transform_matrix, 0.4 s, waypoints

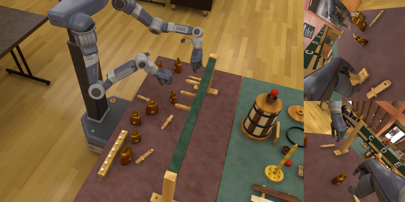R 503 -91 173, 14 6 -99, 91 38 16, 18, tips 15 24 125, 15 70 126, 6 43 74, -10 41 66, -22 39 60. L 632 157 124, 30 -1 -95, 2 100 0, 17, tips 15 -24 124, 16 -69 125, 7 -44 74, -10 -40 66, -21 -39 60. Base. Camera 814 -1154 1256, -24 62 -75, 93 36 0
right matrix: -0.388 0.910 0.144 0.503 0.922 0.384 0.060 -0.091 -0.001 0.156 -0.988 0.173; gripper: 0.018; thumb: 0.015 0.024 0.125; index: 0.015 0.070 0.126; middle: 0.006 0.043 0.074; ring: -0.010 0.041 0.066; little: -0.022 0.039 0.060
left matrix: -0.952 0.022 0.305 0.632 0.020 1.000 -0.008 0.157 -0.305 -0.001 -0.952 0.124; gripper: 0.017; thumb: 0.015 -0.024 0.124; index: 0.016 -0.069 0.125; middle: 0.007 -0.044 0.074; ring: -0.010 -0.040 0.066; little: -0.021 -0.039 0.060
base: 0.000 0.000 0.000

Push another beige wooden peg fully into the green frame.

right matrix: -0.389 0.910 0.144 0.503 0.921 0.384 0.062 -0.091 0.001 0.157 -0.988 0.174; middle: 0.006 0.044 0.075; little: -0.021 0.039 0.060
left matrix: -0.952 0.030 0.305 0.640 0.028 1.000 -0.010 0.190 -0.305 -0.001 -0.952 0.086; index: 0.015 -0.070 0.125
